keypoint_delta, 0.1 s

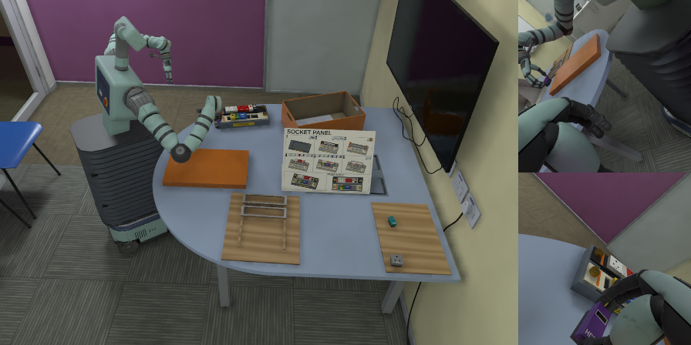R -195 1288 1761, 0 100 0, 17 0 99, 38, tips 13 14 104, 20 64 105, 6 64 106. L -518 1289 2179, 0 100 0, -35 0 94, 54, tips 13 -6 104, 20 -72 106, 5 -73 105. Base. Camera 1419, 1 68 73, 100 -2 0

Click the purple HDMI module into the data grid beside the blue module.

R501500500502501515497501486t504538486i498481495m499481494 L501500500501501496498501505t500501500i500500500m500500500 B500500550
